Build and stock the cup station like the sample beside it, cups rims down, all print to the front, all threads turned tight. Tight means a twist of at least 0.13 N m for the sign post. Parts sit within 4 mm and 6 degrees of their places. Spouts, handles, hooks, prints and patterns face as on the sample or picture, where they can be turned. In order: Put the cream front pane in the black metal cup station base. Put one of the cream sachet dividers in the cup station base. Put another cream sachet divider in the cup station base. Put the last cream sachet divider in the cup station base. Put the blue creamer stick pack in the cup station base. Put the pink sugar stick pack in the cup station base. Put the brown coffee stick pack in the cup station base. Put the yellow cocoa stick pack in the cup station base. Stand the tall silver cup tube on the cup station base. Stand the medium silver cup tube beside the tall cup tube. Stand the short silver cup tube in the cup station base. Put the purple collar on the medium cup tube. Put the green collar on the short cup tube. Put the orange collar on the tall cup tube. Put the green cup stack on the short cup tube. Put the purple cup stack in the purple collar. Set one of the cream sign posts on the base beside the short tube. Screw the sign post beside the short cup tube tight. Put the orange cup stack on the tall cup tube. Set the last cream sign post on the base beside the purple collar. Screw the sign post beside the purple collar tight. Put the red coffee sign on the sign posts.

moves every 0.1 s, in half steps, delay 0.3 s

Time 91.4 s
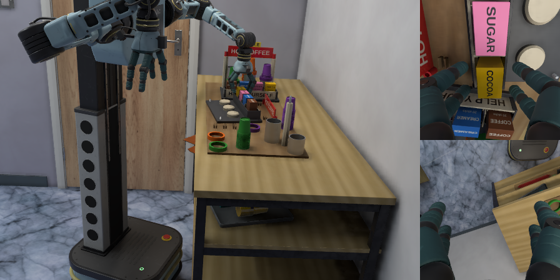C523 R462577537500600500535500594112t519434631i519566631m481566631r481434631e393555536 L544633724500600500402500483056t519537631i519464631m481464631r481536631e490552772

L496406521500488500500
L495390540500480500500e456460516
L493386555500470500500
L491394572500462500500
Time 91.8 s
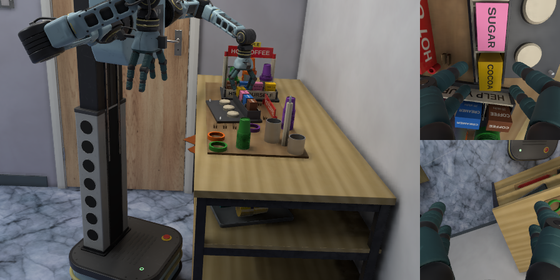C523 R463577537500600500535500594112t519434631i519566631m481566631r481434631e393555536 L544624725500600500402500480056t519537631i519464631m481464631r481536631e487548773

L489404582499456501500
L489416588501452501500
L489426591501450501500
L489438591501450501500
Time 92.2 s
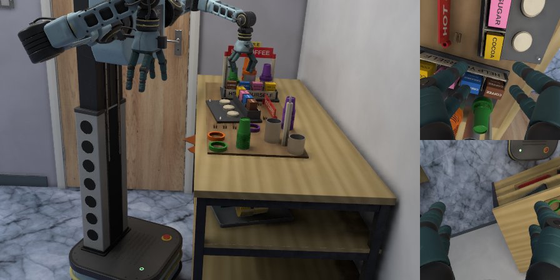C523 R462577537500600500535500594112t519434631i519566631m481566631r481434631e394555536 L543608734500600500406500465057t519537631i519464631m481464631r481536631e478540776

L489446591500450500500
L489450591500450500500
L489452591500450500500
L489454591501450501500
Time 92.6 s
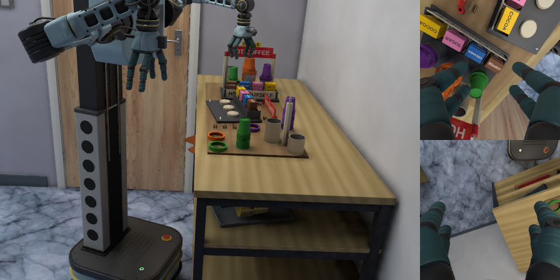C523 R462577537500600500535500594112t519434631i519566631m481566631r481434631e394555536 L542596749500600500420499440057t519537631i519464631m481464631r481536631e470535776

L489456591501450501500
L489456591503450500500
L489460591501450499500e489498500
L489464591501450499500e492498500
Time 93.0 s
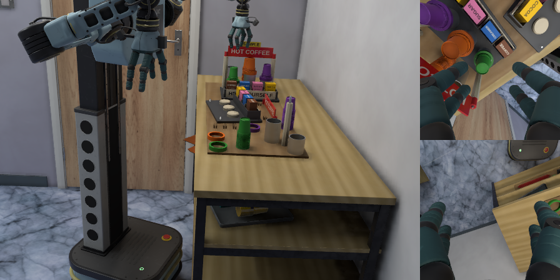C523 R462577537500600500535500594112t519434631i519566631m481566631r481434631e394555536 L541588764500600499441499420057t519537631i519464631m481464631r481536631e465532776

L488470589500450500500
L488482589501450501500
L489494588501450501500
L489516588503452500500
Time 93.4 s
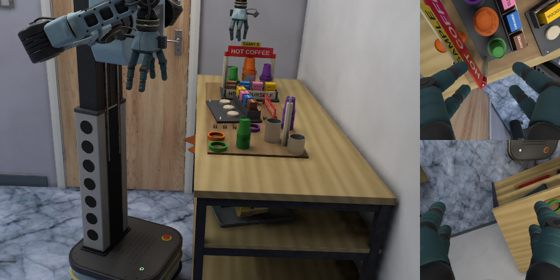C523 R462577537500600500535500594112t519434631i519566631m481566631r481434631e394555536 L539582779500600499466499406057t519537631i519464631m481464631r481536631e463531776

L491542584503454500500
L492572568503464500500
L495594548503474500500
L496608527501486499500
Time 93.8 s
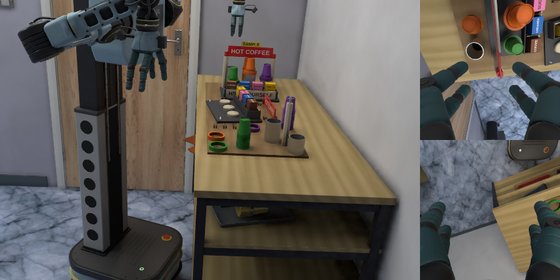C523 R462577537500600500535500594112t519434631i519566631m481566631r481434631e394555536 L538583795500600499497499400057t519537631i519464631m481464631r481536631e464531776

L497614511
L497614503501498499500
L497608500
L497590500
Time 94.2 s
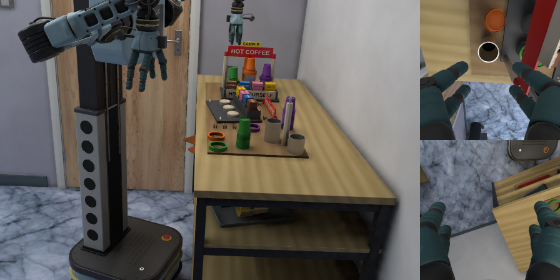C523 R462577537500600500535500594112t519434631i519566631m481566631r481434631e394555536 L538597801500600499509499400057t519537631i519464631m481464631r481536631e466534776

L499566499
L499538499
hold
L496504499500500500500
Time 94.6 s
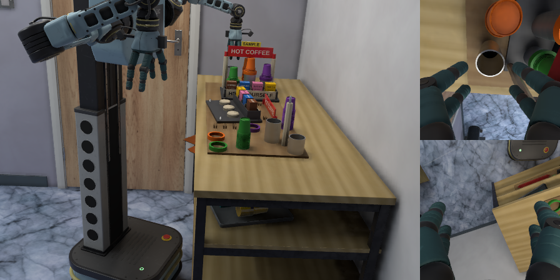C523 R462577537500600500535500594112t519434631i519566631m481566631r481434631e394555536 L538614802500600500509500400057t519537631i519464631m481464631r481536631e469537777

hold
hold
hold
hold
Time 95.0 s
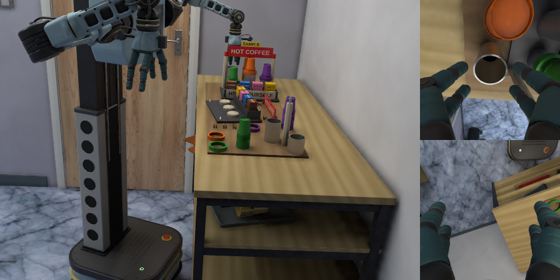C523 R462577537500600500535500594112t519434631i519566631m481566631r481434631e394555536 L537618802500600500509500400057t519537631i519464631m481464631r481536631e470537777

L500514500
L500528500
L499542499
L499546499
L499544499
L497538500
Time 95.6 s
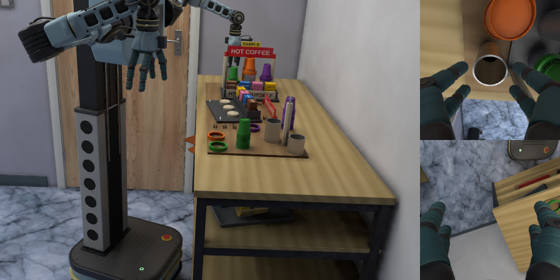C523 R462577537500600500535500594112t519434631i519566631m481566631r481434631e394555536 L538620802500600499509499400057t519537631i519464631m481464631r481536631e471538777

L497526500
hold
hold
hold
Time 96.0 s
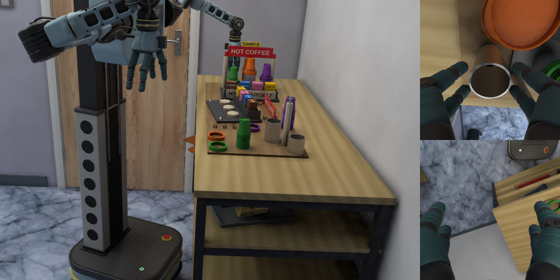C523 R463577537500600500535500594112t519434631i519566631m481566631r481434631e394555536 L538628801500600499509499400057t519537631i519464631m481464631r481536631e473540777

L499498499
hold
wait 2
L499498499
hold
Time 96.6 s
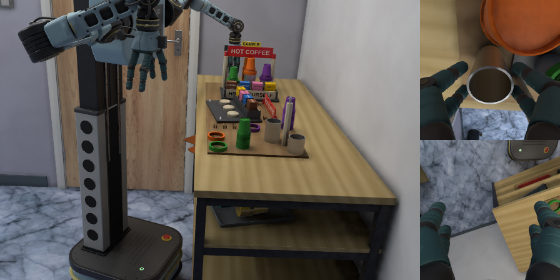C523 R462577537500600500535500594112t519434631i519566631m481566631r481434631e394555536 L538629801500600500509500400057t519537631i519464631m481464631r481536631e473540777

hold
Lt500495500i500505500m500505500r500495500
hold
Lt500495500i500505500m500505500r500495500
Lt500495500i500505500m500505500r500495500
Lt500495500i500505500m500505500r500495500
Lt500495500i500505500m500505500r500495500
Lt500499500i500502500m500502500r500498500
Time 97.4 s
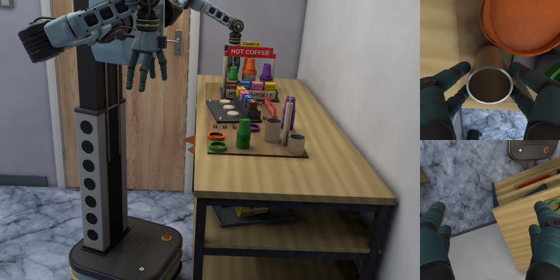C523 R462577537500600500535500594112t519434631i519566631m481566631r481434631e394555536 L538629801500600500509500400047t519531631i519468631m481468631r481532631e473540777

Lt500496499i500508498m500508498r500492498
Lt500492498i500513497m500514497r500487497
Lt500491497i500515496m500516496r500485496
Lt500491498
Li500514497r500486497
hold
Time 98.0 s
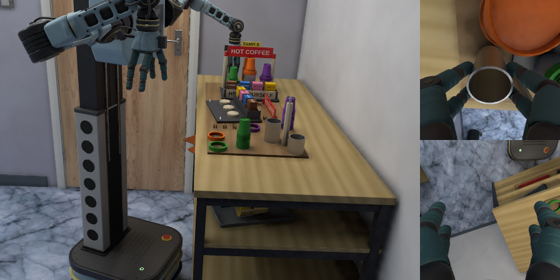C523 R463577537500600500535500594112t519434631i519566631m481566631r481434631e394555536 L538629801500600500509500400040t519528631i519472631m481471631r481529631e473540777

hold
L497480500e490500501
L497458500e482494502
L497426500
L497400497
L497380497
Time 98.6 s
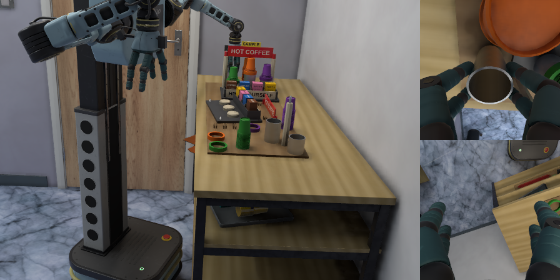C523 R463577537500600500535500594112t519434631i519566631m481566631r481434631e394555536 L538627801500600500509500400039t519527630i519472631m481472631r481528631e472540777

L497372497
L497370500
L497368500
L497368500500500500500e491484497
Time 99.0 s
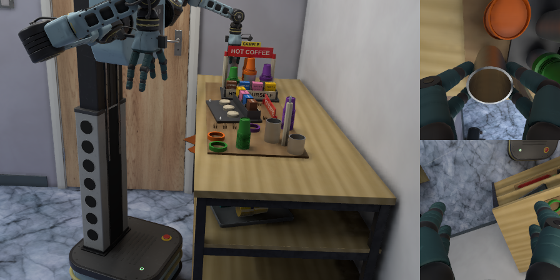C523 R463577537500600500535500594112t519434631i519566631m481566631r481434631e394555536 L538611801500600500509500400039t519527630i519472631m481472631r481528631e467536777

L499368499e497488497
L497370494
L497372486
L495382462500502500500
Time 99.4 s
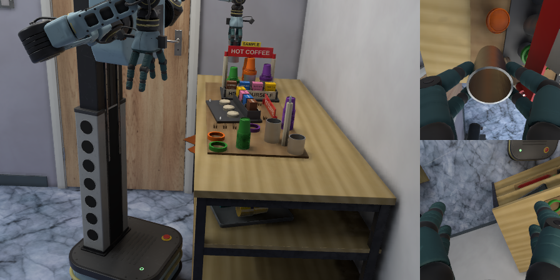C523 R463577537500600500535500594112t519434631i519566631m481566631r481434631e394555536 L538590801500600500509500400039t519527630i519472631m481472631r481528631e465532776

L494396435500504500500e493462487
L491426404500508500500e482462487
L488458381499510501500e474468489
L488494367499510501500
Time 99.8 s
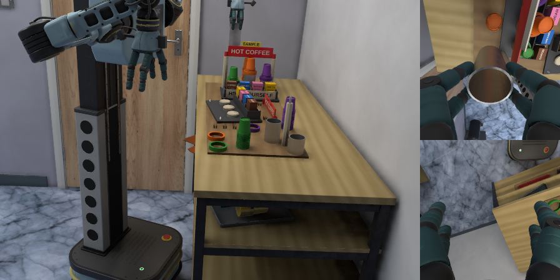C523 R463577537500600500535500594112t519434631i519566631m481566631r481434631e394555536 L537569798501600500509500400039t519527630i519472631m481472631r481528631e465528775

L488520362499510501500
L489538360499510501500
L489548363497510500500
L489554363497510500500
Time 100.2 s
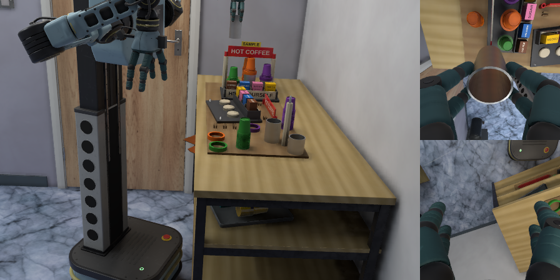C523 R462577537500600500535500594112t519434631i519566631m481566631r481434631e394555536 L536563779500600501503501400039t519527630i519472631m481472631r481528631e461524773

L489558363497510500500
L488558362497510500500
L488558362497510500500
L488558362496510499500
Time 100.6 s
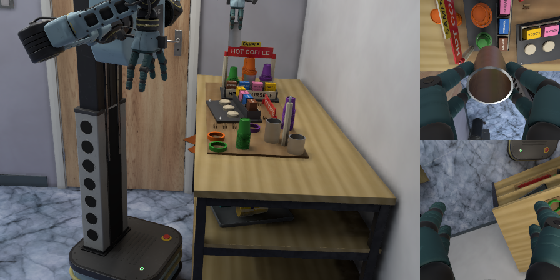C523 R462577537500600500535500594112t519434631i519566631m481566631r481434631e394555536 L534571757500600502498502400039t519527630i519472631m481472631r481528631e461525774

L489560363497510500500
L489562366497510500500
L488566370497510500500
L489572377496508501500
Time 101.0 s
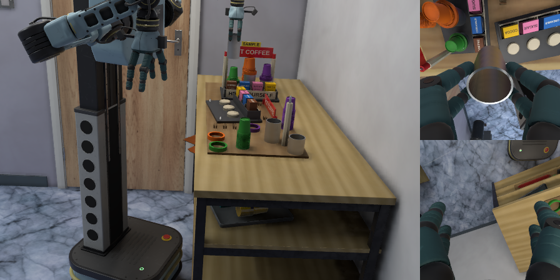C523 R462577537500600500535500594112t519434631i519566631m481566631r481434631e394555536 L532581732500600502492502400039t519527630i519472631m481472631r481528631e469527774

L489580386494508500500
L489590400
L489598414496506499500e572622467
L491604432e549596470
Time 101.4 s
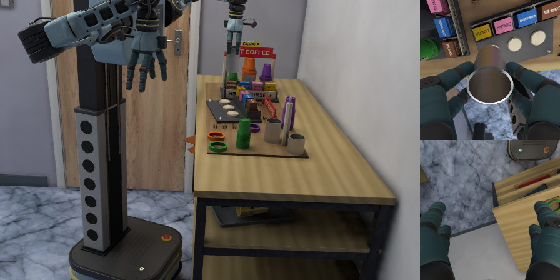C523 R462577536500600500535500594112t519434631i519566631m481566631r481434631e394555536 L531591714500600502487502401039t519527630i519472631m481472631r481528631e486542773

L493604451499504499500
L496590470
L496568484
L496540496
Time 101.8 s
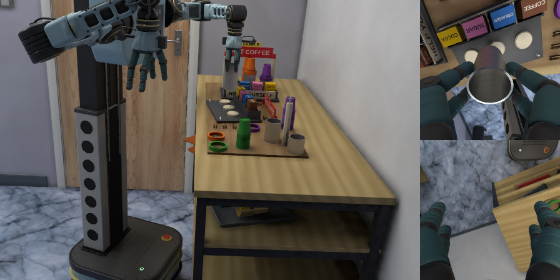C523 R463577537500600500535500594112t519434631i519566631m481566631r481434631e393555536 L530607700500600500484500401039t519527630i519472631m481472631r481528631e496559768

hold
hold
L499500501
hold
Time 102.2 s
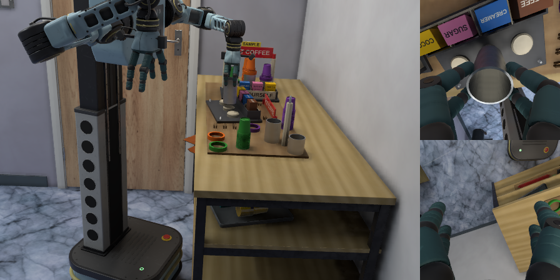C523 R462577537500600500535500594112t519434631i519566631m481566631r481434631e393555536 L530619697500600500483500401039t519527630i519472631m481472631r481528631e497563767

hold
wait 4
L497508503
L499518504
L499524504
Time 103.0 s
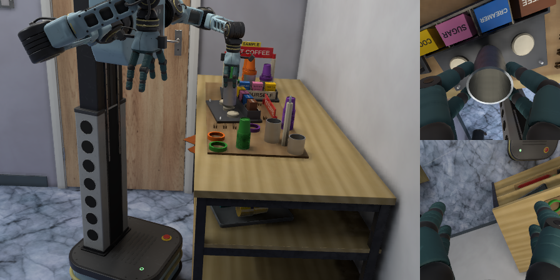C523 R462577537500600500535500594112t519434631i519566631m481566631r481434631e393555536 L530619698500600500483500401039t519527630i519472631m481472631r481528631e497563767

L497524503
L497522500
L497520500
L499518501
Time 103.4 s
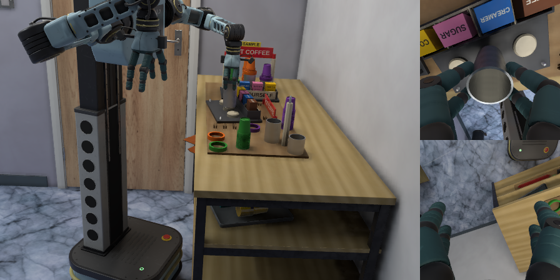C523 R462577537500600500535500594112t519434631i519566631m481566631r481434631e393555536 L530622698500600500483500401039t519527630i519472631m481472631r481528631e497564767

L499514501
hold
hold
hold
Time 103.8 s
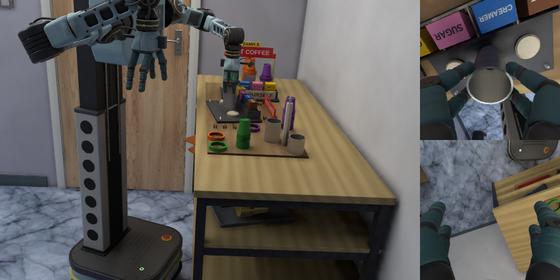C523 R462577536500600500535500594112t519434631i519566631m481566631r481434631e393555536 L530626698500600500483500401039t519527630i519472631m481472631r481528631e497565767

L497502500t500496500i501507499m501507499r501493499
Lt499500500i500501500m500499500r500501500
Lt500502500i500498500m500498500r500502500
Lt500504500i500496500m500496500r500504500
Lt500507500i500493500m500493500r500507500
Lt500507500i500493500m500493500r500507500
Li500495500m500496500r500504500
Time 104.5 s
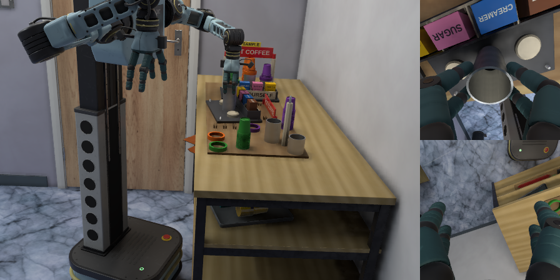C523 R462577536500600500535500594112t519434631i519566631m481566631r481434631e394555536 L530626698500600500483500401043t519529631i519470631m481470631r481530631e497565767

Li500498500
L499490501500502500500
L501476501
L508452500500508500500
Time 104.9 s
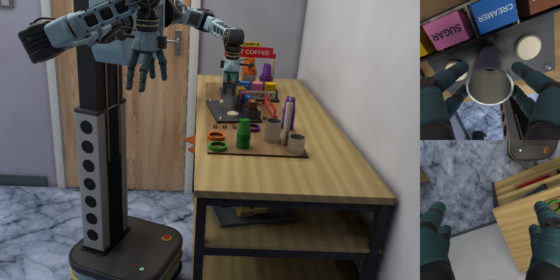C523 R462577536500600500535500594112t519434631i519566631m481566631r481434631e393555536 L530626698500600500483500401057t519536631i519464631m481464631r481536631e497565767

L518428498500516500500
L531418494500528500500
L544422493501540501500
L552438490501546501500
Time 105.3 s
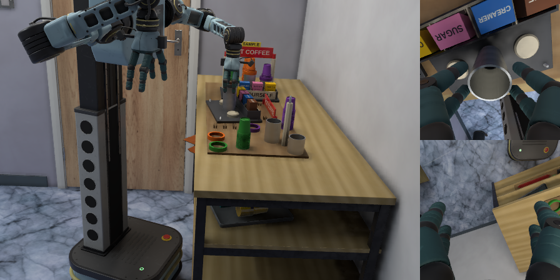C523 R462577537500600500535500594112t519434631i519566631m481566631r481434631e393555536 L530622698500600500481500402057t519537631i519464631m481464631r481536631e497564766

L556452488500550500500
L558466490500552500500
L556474491500552500500
L556480491500552500500
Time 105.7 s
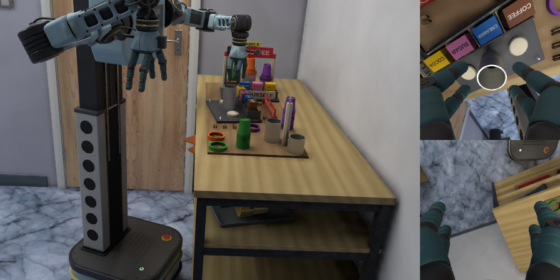C523 R462577536500600500535500594112t519434631i519566631m481566631r481434631e394555536 L538610696500600500460500408057t519537631i519464631m481464631r481536631e503567762

L556486491499552499500e532500467
L558490490500552497500e531492471
L558492490500550497500e531494469
L558494490500550497500e531496466
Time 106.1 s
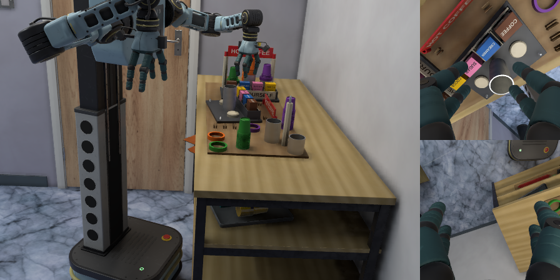C523 R462577536500600500535500594112t519434631i519566631m481566631r481434631e393555536 L548605694499600500435500424057t519537631i519464631m481464631r481536631e508570756

L558498490500552500500e529492467
L551504491499546499500e525490472
L540514494500538497500
L525516497500524497500
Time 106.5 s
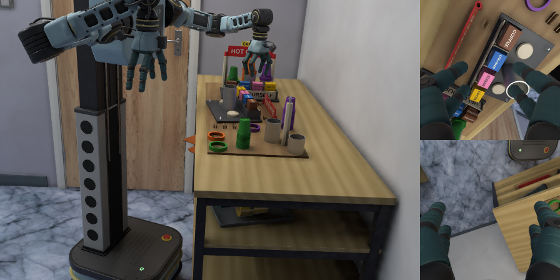C523 R462577536500600500535500594112t519434631i519566631m481566631r481434631e393555536 L559604692499600500414500450057t519537631i519464631m481464631r481536631e513568750

L513512498
hold
hold
hold
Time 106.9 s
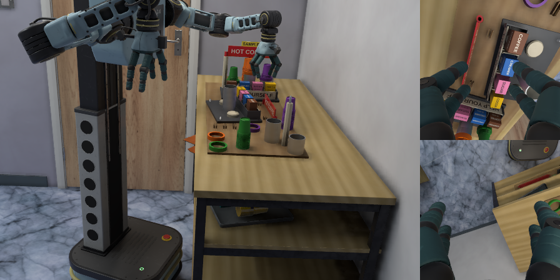C523 R462577536500600500535500594112t519434631i519566631m481566631r481434631e393555536 L564606691500600500406500465057t519537631i519464631m481464631r481536631e516568747

hold
B502494500
B507484500
B512472500
B516461500
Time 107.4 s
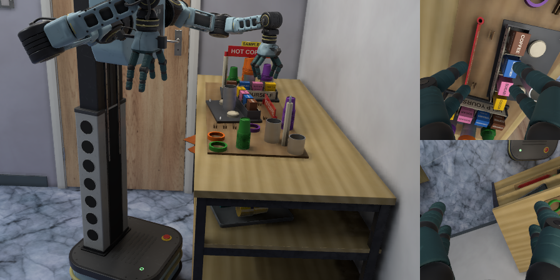C523 R462577536500600500535500594112t519434631i519566631m481566631r481434631e393555535 L565607690500600500406500466057t519537631i519464631m481464631r481536631e516568747

B520452500
B523445500
B524441500
B525440501
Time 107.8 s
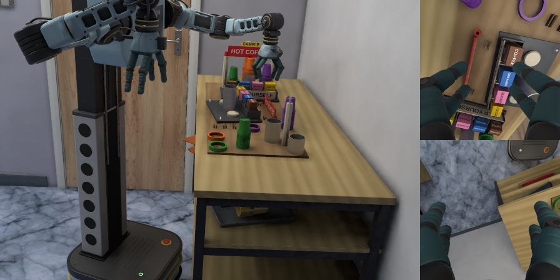C523 R463577523500600500535500594112t519434631i519566631m481566631r481434631e394555519 L565607677500600500406500465057t519537631i519464631m481464631r481536631e516568730

B525441501
B524443500
B521449500
B518457500
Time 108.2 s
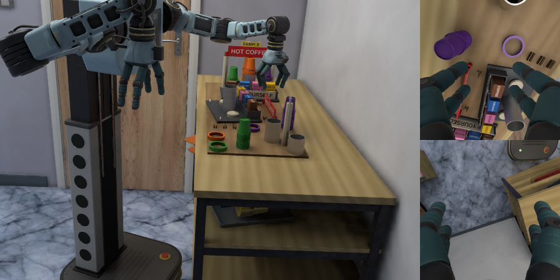C523 R464577492500600500535500594112t519434631i519566631m481566631r481434631e395555491 L566606646500600500406500465057t519537631i519464631m481464631r481536631e517568703

B514466500
B510476500
B505488500
hold
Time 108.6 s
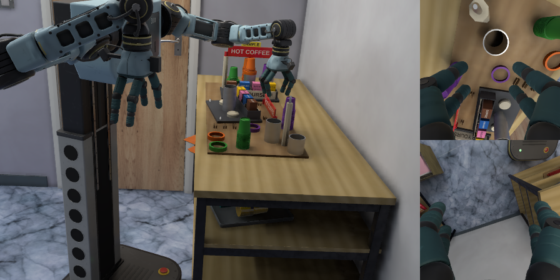C523 R465577472500600501535499594112t519434631i519566631m481566631r481434631e396555471 L567606626500600501406501465057t519537631i519464631m481464631r481536631e518568683

hold
hold
hold
hold
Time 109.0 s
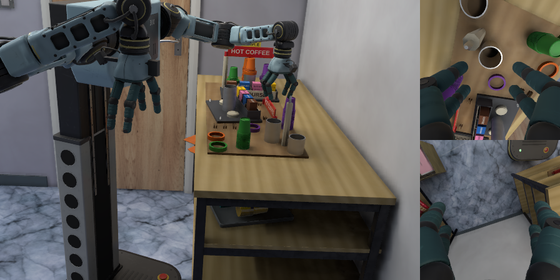C523 R465577468500600500535500594112t519434631i519566631m481566631r481434631e396555467 L567607623500600500406500465057t519537631i519464631m481464631r481536631e518568679

L497516494
L494534494
L494564497
L496586501
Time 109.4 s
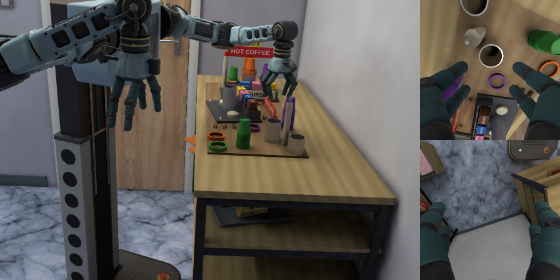C523 R465577468500600500535500594112t519434631i519566631m481566631r481434631e396555467 L567607622500600500406500465057t519537631i519464631m481464631r481536631e518568679

L499596501
L499594501
L497580500
L496566501
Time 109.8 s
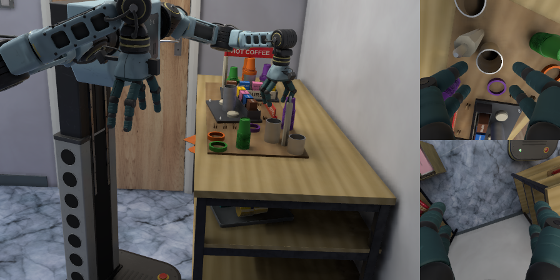C523 R465577468500600500535500594112t519434631i519566631m481566631r481434631e396555467 L567619622500600500406500465057t519537631i519464631m481464631r481536631e517572679

L497552500
L499542501
L499528501
hold
